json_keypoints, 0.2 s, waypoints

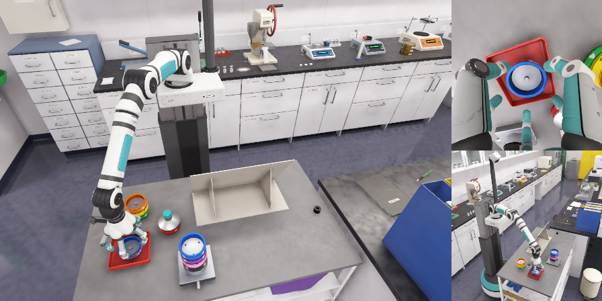R 690 -290 72, 0 0 -100, -30 95 0, 101, tips 0 -58 146, 56 -18 146, 34 47 146, -35 47 147, -55 -18 146. Base. Camera 1287 -45 943, -75 17 -64, 23 97 -1
{"arm": {"points": [689.7, -290.0, 191.8, 707.9, -347.5, 71.8, 671.8, -232.4, 71.8], "thumb": [0.0, -57.9, 146.0], "index": [55.7, -18.2, 146.2], "middle": [34.4, 47.5, 146.3], "ring": [-34.5, 47.1, 146.5], "little": [-55.3, -17.9, 146.4]}, "base": [0.0, 0.0, 0.000]}

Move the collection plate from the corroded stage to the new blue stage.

{"arm": {"points": [689.9, -290.0, 188.6, 707.0, -344.0, 68.6, 673.1, -235.8, 68.6], "thumb": [0.0, -52.9, 146.0], "index": [50.7, -16.1, 146.2], "middle": [31.4, 43.5, 146.3], "ring": [-31.5, 43.0, 146.5], "little": [-50.3, -15.9, 146.4]}}
